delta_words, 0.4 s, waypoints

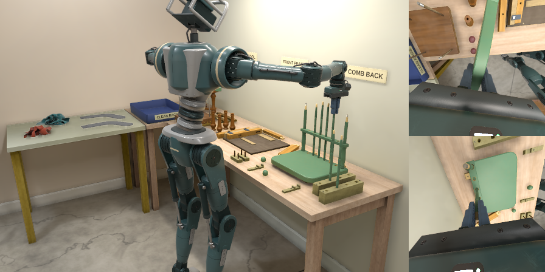R 607 460 1718, -1 100 -1, -90 -1 -44, 8. L -58 421 2376, 1 100 0, 14 0 -99, 19. Base. Camera 765, -1 31 95, 100 3 0

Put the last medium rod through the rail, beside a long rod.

R down 23 tipaway 0 close 8 L right 0 close 19 B500500500
